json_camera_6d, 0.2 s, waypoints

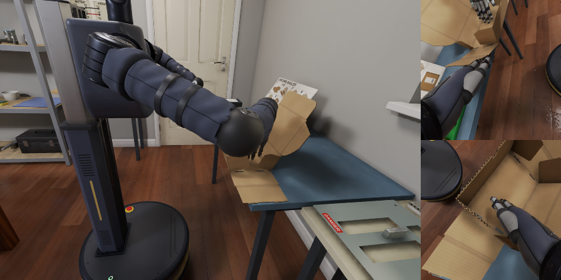R 163 96 729, 4 100 -5, -14 6 99, 29, tips 56 104 74, 27 143 97, 4 153 102, -18 145 97, -40 123 85. L -27 -104 1121, -8 88 47, -71 -38 59, 29, tips 55 -104 74, 27 -144 97, 5 -153 104, -18 -145 97, -40 -123 85. Base. Camera 1182, 6 -90 -44
{"right": {"position": [0.163, 0.096, 0.729], "rotation": [-0.989, 0.036, -0.145, -0.142, 0.056, 0.988], "gripper": 0.029, "thumb": [0.056, 0.104, 0.074], "index": [0.027, 0.143, 0.097], "middle": [0.004, 0.153, 0.102], "ring": [-0.018, 0.145, 0.097], "little": [-0.040, 0.123, 0.085]}, "left": {"position": [-0.027, -0.104, 1.121], "rotation": [-0.698, 0.284, -0.657, -0.711, -0.381, 0.591], "gripper": 0.029, "thumb": [0.055, -0.104, 0.074], "index": [0.027, -0.144, 0.097], "middle": [0.005, -0.153, 0.104], "ring": [-0.018, -0.145, 0.097], "little": [-0.040, -0.123, 0.085]}, "base": [0.000, 0.000, 0.000]}

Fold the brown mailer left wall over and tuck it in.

{"right": {"position": [0.158, 0.107, 0.732], "rotation": [-0.984, 0.018, -0.175, -0.171, 0.134, 0.976], "gripper": 0.027, "thumb": [0.055, 0.104, 0.074], "index": [0.026, 0.144, 0.097], "middle": [0.010, 0.149, 0.106], "ring": [-0.018, 0.145, 0.097], "little": [-0.040, 0.123, 0.085]}, "left": {"position": [-0.008, -0.126, 1.097], "rotation": [-0.783, 0.232, -0.578, -0.615, -0.428, 0.662], "gripper": 0.030, "thumb": [0.055, -0.104, 0.075], "index": [0.027, -0.143, 0.097], "middle": [0.005, -0.155, 0.101], "ring": [-0.018, -0.145, 0.097], "little": [-0.040, -0.123, 0.085]}, "base": [0.000, 0.000, 0.000]}
